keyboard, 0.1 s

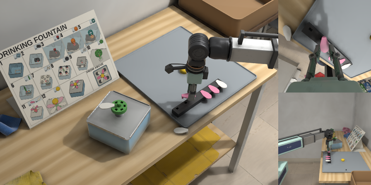R 201 1039 987, 0 100 0, 5 0 100, 26. Base. Camera 1109, 0 72 69, 100 0 0

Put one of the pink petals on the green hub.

> a18 r11 s9 x26
